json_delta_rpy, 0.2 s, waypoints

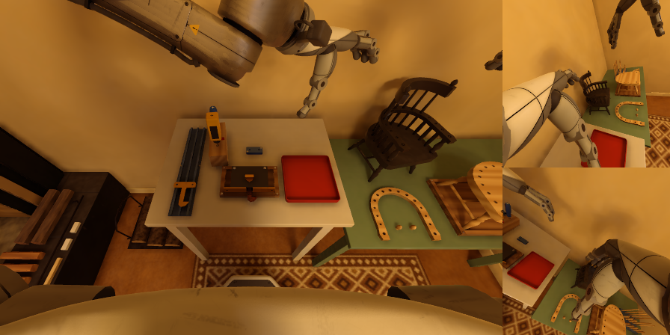R 389 -406 517, -1 0 -100, 100 -1 -1, 104, tips 9 -10 133, 25 112 135, 7 113 135, -11 113 131. L 473 -177 444, -9 -37 -92, -62 75 -24, 104, tips 6 38 115, 25 -142 112, 7 -143 112, -11 -143 108. Base. Head 0 55. Camera 127 -3 681, 57 0 -82, 0 -100 0

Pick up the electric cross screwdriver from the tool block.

{"right": {"position": {"x": 0.1, "y": -0.3, "z": 0.2}, "rotation": {"roll": 0.0, "pitch": -0.1, "yaw": 0.0}}, "left": {"position": {"x": 10.1, "y": 28.9, "z": -60.3}, "rotation": {"roll": 10.4, "pitch": 5.4, "yaw": 27.4}, "thumb": {"thumb_x": 0.1, "thumb_y": 0.9, "thumb_z": -1.1}}, "base": {"forward": 0.2, "left": -0.6, "turn_left": 0.0}, "head": {"pan": -0.3, "tilt": -0.5}}
